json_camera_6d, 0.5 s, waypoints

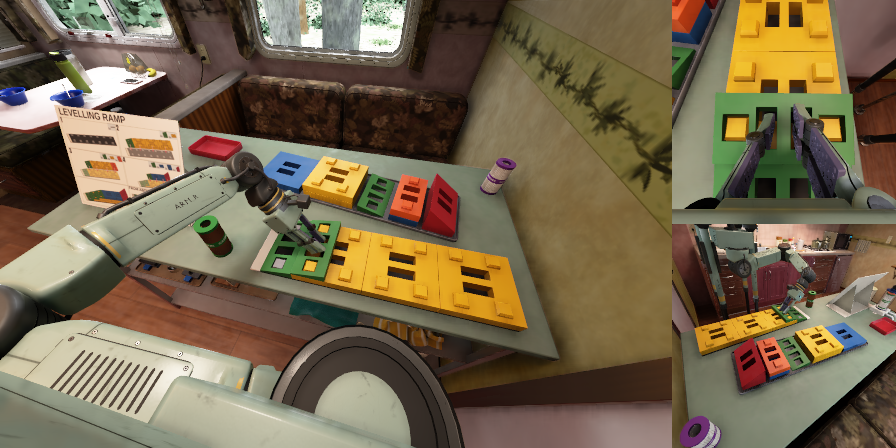R -50 47 586, 59 62 52, -23 74 -63, 23. Base. Head 14 50. Camera 542, 0 -64 -77
{"arm": {"position": [-0.050, 0.047, 0.586], "rotation": [0.774, -0.246, -0.583, -0.235, 0.744, -0.625], "gripper": 0.023}, "base": [0.000, 0.000, 0.000], "head": [0.243, 0.873]}

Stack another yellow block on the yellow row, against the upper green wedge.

{"arm": {"position": [-0.051, 0.036, 0.574], "rotation": [0.775, -0.245, -0.583, -0.236, 0.744, -0.625], "gripper": 0.032}, "base": [0.000, 0.000, 0.000], "head": [0.242, 0.873]}
